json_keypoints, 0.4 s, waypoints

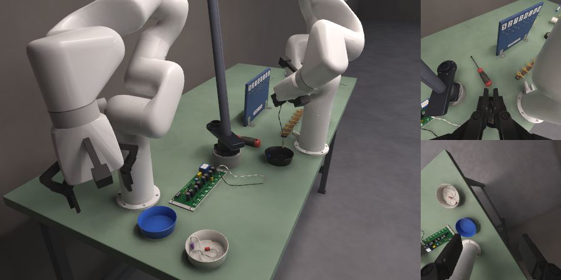R 313 -445 227, 8 10 -99, 8 -99 -9, 89. L 60 158 225, -77 4 -64, 6 100 0, 7. Camera 838 -482 594, -79 40 -47, 45 89 0
{"right": {"points": [303.2, -457.1, 345.7, 308.7, -391.1, 231.8, 318.0, -499.2, 221.7]}, "left": {"points": [152.0, 153.3, 301.7, 61.0, 172.0, 224.6, 59.4, 144.8, 224.6]}}

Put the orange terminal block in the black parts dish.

{"right": {"points": [303.1, -456.9, 345.8, 308.7, -391.0, 231.8, 318.0, -499.1, 221.9]}, "left": {"points": [142.5, 163.7, 301.9, 51.4, 180.4, 224.9, 49.9, 160.0, 224.9]}}
